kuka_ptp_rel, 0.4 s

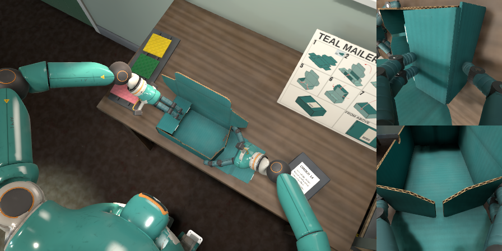R joints 54 50 -68 85 141 -38 -1, 461 -38 30, 4 90 -43, 100 -4 1, 126, tips 0 -81 142, 12 79 143, -12 78 144. L joints 76 69 -88 97 -49 39 105, 467 156 74, 6 -66 -75, 4 75 -66, 68, tips 0 44 145, 12 -42 147, -12 -40 147. Torso joints 483. Base. Camera 228 -149 1042, 22 23 -95, 51 -85 -8

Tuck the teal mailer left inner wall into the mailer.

R: PTP_REL {A1 -0.02, A2 -0.03, A3 0.02, A4 -0.09, A5 0.03, A6 -0.07, A7 -0.04}
R: SET_thumb({thumb_x 0.0, thumb_y 1.1, thumb_z 0.1})
R: SET_index({index_x 0.0, index_y 1.0, index_z -0.1})
R: SET_middle({middle_x 0.0, middle_y -1.5, middle_z 0.6})
L: PTP_REL {A1 6.22, A2 -0.84, A3 -7.33, A4 3.51, A5 -9.94, A6 -4.93, A7 10.37}
L: GRIP(46.2)
L: SET_thumb({thumb_x 0.0, thumb_y -5.7, thumb_z -0.3})
L: SET_index({index_x 0.0, index_y 3.6, index_z 0.0})
L: SET_middle({middle_x 0.0, middle_y 4.0, middle_z 0.0})
